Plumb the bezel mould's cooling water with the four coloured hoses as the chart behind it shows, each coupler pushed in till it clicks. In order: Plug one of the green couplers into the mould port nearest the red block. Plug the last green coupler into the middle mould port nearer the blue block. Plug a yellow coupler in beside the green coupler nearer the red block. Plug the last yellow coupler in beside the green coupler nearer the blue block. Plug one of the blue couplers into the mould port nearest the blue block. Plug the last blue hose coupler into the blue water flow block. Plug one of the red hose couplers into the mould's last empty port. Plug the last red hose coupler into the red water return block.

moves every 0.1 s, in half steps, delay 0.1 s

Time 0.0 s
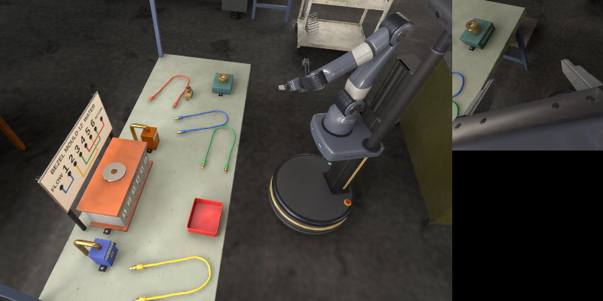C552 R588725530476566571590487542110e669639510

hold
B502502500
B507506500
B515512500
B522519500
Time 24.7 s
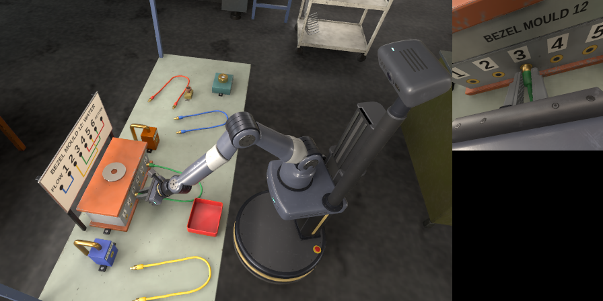C552 R419771394419558510513500599015e520674405

R502498501
R504496501
hold
hold
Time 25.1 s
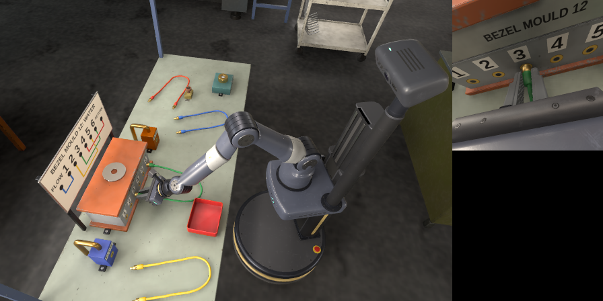C552 R419771394418557510512500599015e520673405

R502496501499502502517
hold
hold
hold
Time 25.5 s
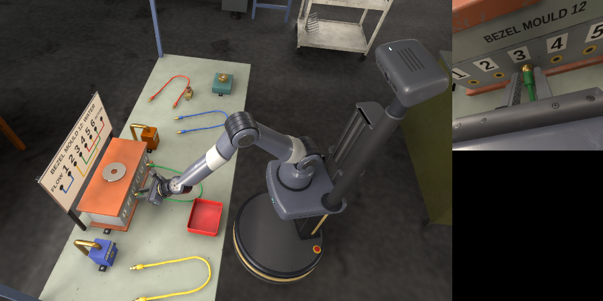C552 R419771394418557510513501599032e520673405

R504496501
R517480499
R533458492500498500503
R546442471500494503500
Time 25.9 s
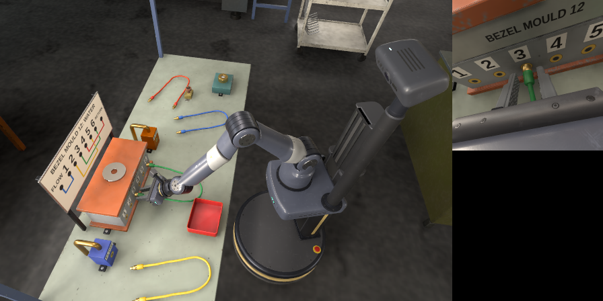C552 R422768393418557510513501599033e524669405

R550438448500492503503
R543448420500488503500
R533464401499484502504
R522482392499480502500
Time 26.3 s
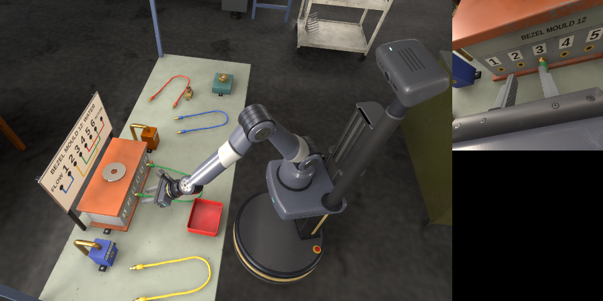C552 R431757380417555504505501600042e533662401

R515490388499480504503
R512504389500480503500
R512514389499480502500
R511524390500480500500
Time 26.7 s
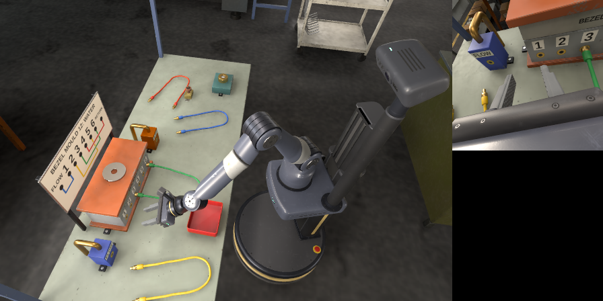C552 R435756355416554492491501600045e534665392

R511534396500482500500
R512544407500484500500
R510548421501488498500
R506540441501490498500
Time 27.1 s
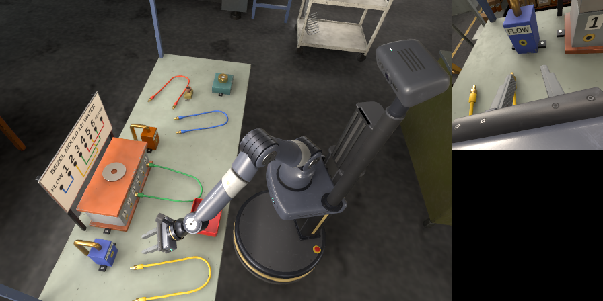C552 R437765333418554482478500598045e532674381

R506530460
R504514483
hold
hold
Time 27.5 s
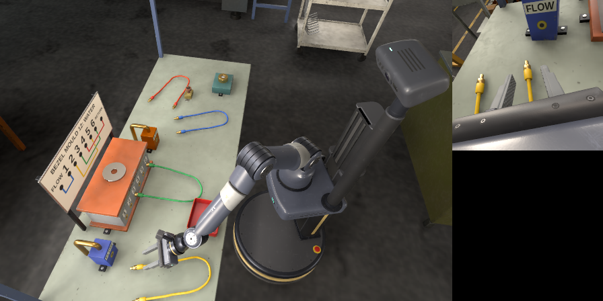C552 R438770326419555479475500597045e531678378

hold
hold
R487510494498504499487
R472522486498508499500
R471532488500510500500
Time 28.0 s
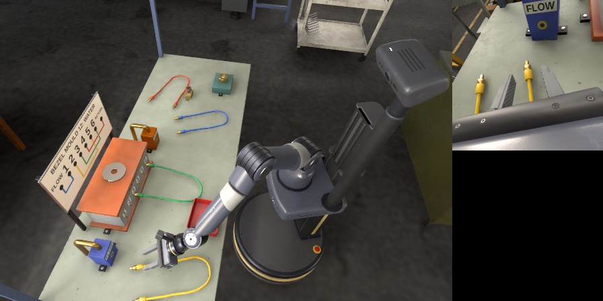C552 R435773324419555481478500598032e529682376

R480532493499508502500
R489528498
R493522499
R496512502
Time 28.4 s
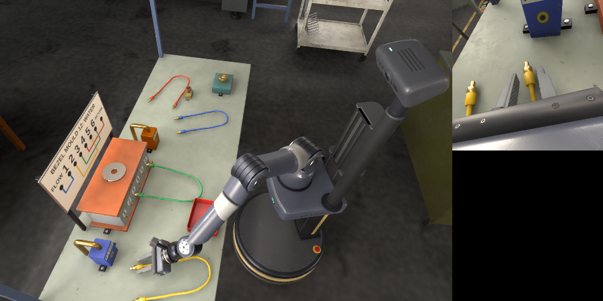C552 R432779323418555484482501598032e526689374

hold
R500498503500500500468
hold
R502498501
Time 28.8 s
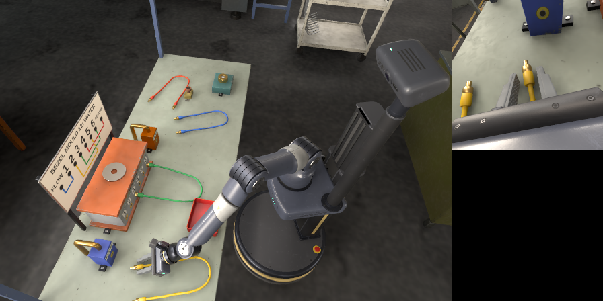C552 R431780323418555484482501598024e526690374

hold
hold
hold
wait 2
R501474508
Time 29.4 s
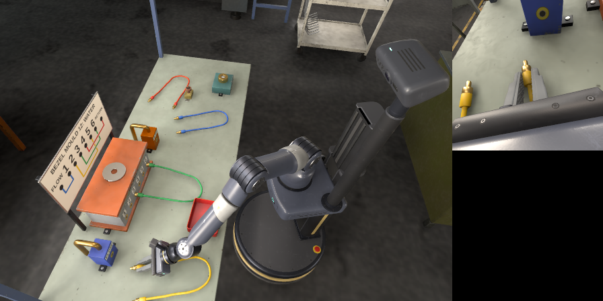C552 R431780323418555484482500598015e526690373

R501448514499502502500
R500420524497504503500
R500406534499506504500
R499398544500510503500
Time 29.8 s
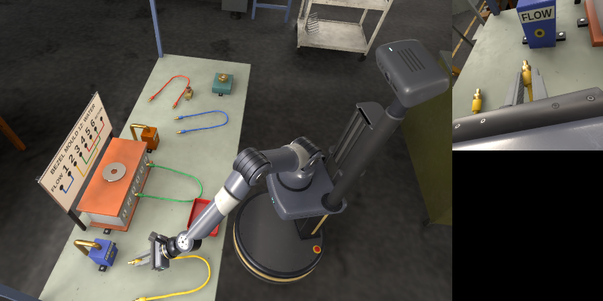C552 R431766327416553486484501599015e529680378

R498398551502514501500
R500402555500516500500
R500406561500516500500
R499410565501514498500
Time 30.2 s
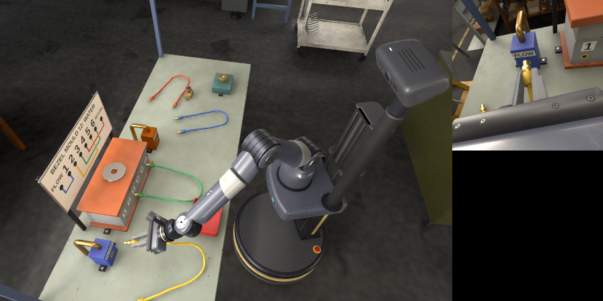C552 R430742340415553496496501600015e536667386

R497410571500514497500
R500416574501514496500
R500418577501514496500
R499420578500514497500
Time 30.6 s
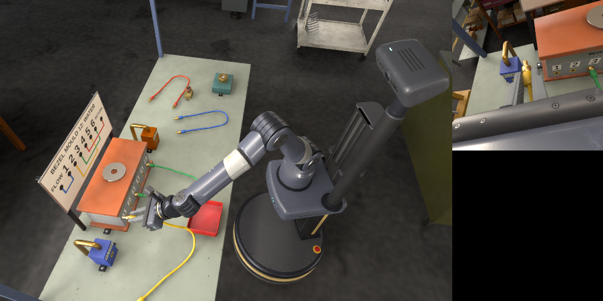C552 R429727354417555504505500600015e542658395

R499424581500512497500
R503428585500510500500
R506436590499508502500
R513452598
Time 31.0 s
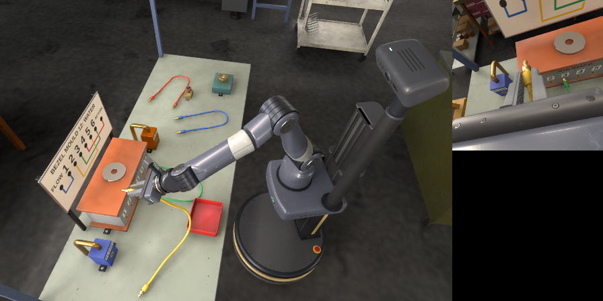C552 R429712372417555510512500599015e548651405

R521476601
R532512594
R539542584
R540568569
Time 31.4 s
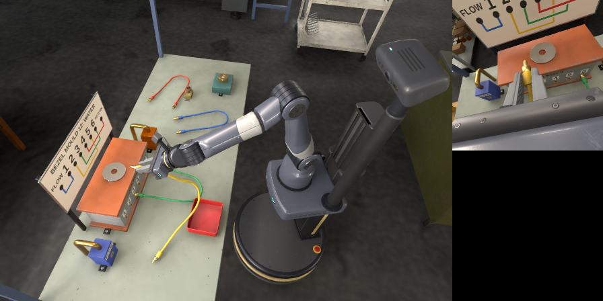C552 R435713392417555510513501599015e556645414

R541582557
R535586549
R530586545
R521584542
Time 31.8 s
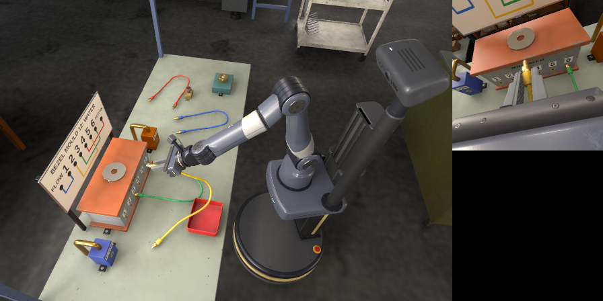C552 R443733404417555510513501599015e555646416

R514580539500502500500
R504578535
R495582536
R480590535
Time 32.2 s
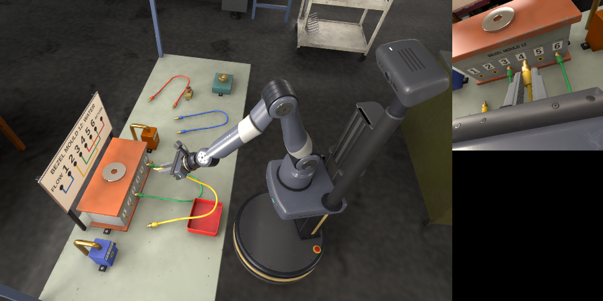C552 R443751412417555511513501599015e544651417

R468590533500500500500
R459584528
R456572526
R459546520
